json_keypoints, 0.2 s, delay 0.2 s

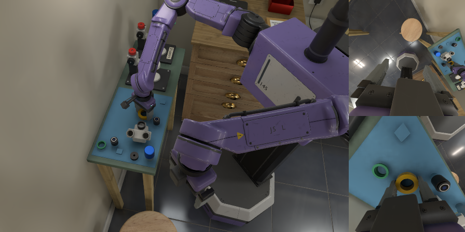R 454 -346 24, 0 0 -100, -29 96 0, 57. L 576 113 405, 0 0 -100, 0 -100 0, 94. Camera 749 259 1012, -34 -44 -83, -85 53 6
{"right": {"points": [454.4, -346.7, 143.6, 465.5, -383.1, 23.5, 443.1, -309.7, 23.7]}, "left": {"points": [575.6, 112.9, 524.8, 575.6, 56.0, 404.8, 575.6, 170.0, 404.8]}}

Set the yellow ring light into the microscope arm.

{"right": {"points": [453.6, -346.8, 158.9, 463.1, -378.6, 38.9, 443.7, -314.9, 38.9]}, "left": {"points": [575.5, 112.9, 524.8, 575.6, 55.9, 404.8, 575.5, 169.9, 404.8]}}
